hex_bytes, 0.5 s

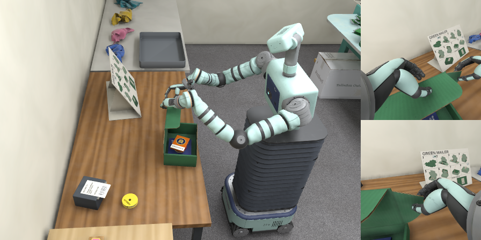R -11 1092 1452, -34 71 -62, -88 0 48, 16, tips 13 25 105, 18 53 105, 3 54 106. L -9 1032 1321, 1 82 57, 100 2 -5, 29, tips 14 -17 104, 17 -57 104, 3 -59 105. Base. Camera 1292, 3 65 76, 100 -4 0

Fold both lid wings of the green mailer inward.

8087F8806800800800CD780080080080080080080080080057C80B5348DF8A16ECBF47F67E8809805801809800813807800800800
